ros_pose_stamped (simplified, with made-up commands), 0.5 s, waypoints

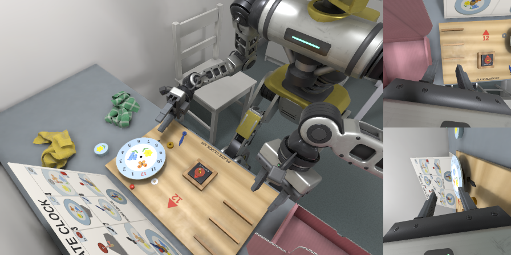R 415 -246 797, 96 26 -14, -11 -14 -98, 53. L 428 147 891, 31 -5 -95, -22 -98 -2, 44. Base. Camera 693 193 1387, -44 -46 -77, -72 70 -1
right_pose: {position: {x: 0.4145, y: -0.2461, z: 0.7971}, orientation: {x: -0.622, y: 0.427, z: -0.427, w: 0.498}}
right_gripper: {position: 0.0530}
left_pose: {position: {x: 0.4276, y: 0.1468, z: 0.8908}, orientation: {x: 0.981, y: -0.111, z: 0.157, w: 0.006}}
left_gripper: {position: 0.0439}
base: {forward: 0.0000, left: 0.0000, turn_left: 0.000}

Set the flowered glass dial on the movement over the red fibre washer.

right_pose: {position: {x: 0.4262, y: -0.2378, z: 0.7706}, orientation: {x: -0.599, y: 0.486, z: -0.401, w: 0.495}}
left_pose: {position: {x: 0.4295, y: 0.1471, z: 0.8797}, orientation: {x: 0.981, y: -0.098, z: 0.164, w: 0.017}}
base: {forward: -0.0002, left: 0.0000, turn_left: 0.000}
